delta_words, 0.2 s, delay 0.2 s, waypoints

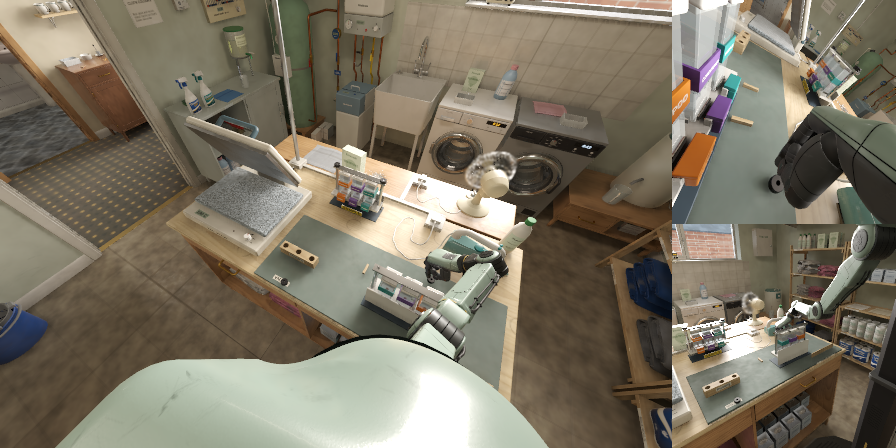R 378 866 440, -4 100 -2, -60 -1 80, 0, tips 28 53 96, 23 58 149, 8 52 90, -14 49 80. Base. Camera 944, 0 78 63, 100 0 0

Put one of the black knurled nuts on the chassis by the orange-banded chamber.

R right 24 down 24 away 6 tipaway 1 cw 2 tipright 2t500501501i500500500m500500501r500500500 B500500500
